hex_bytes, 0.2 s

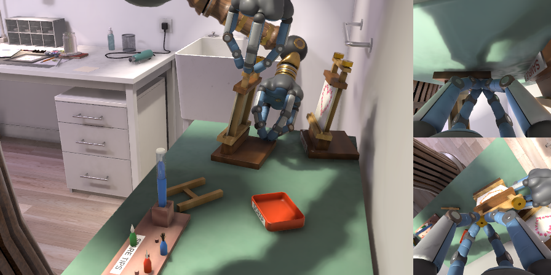R 100 216 941, -15 99 7, 97 16 -16, 19, tips 0 -20 179, 20 1 179, -1 19 179, -19 -1 179. L 167 430 1031, -30 67 -68, 84 52 14, 4, tips 0 8 174, 10 -4 175, -2 -15 179, -15 -1 178. Camera 1283, 0 39 92, 100 -1 0

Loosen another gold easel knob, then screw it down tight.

80D7FA8027FF7FB31AFB28008147F27E17EF7EB8087E47EE81980C7ED800800800800800800F988007F07F77DB8017F18028257E682B8037EF
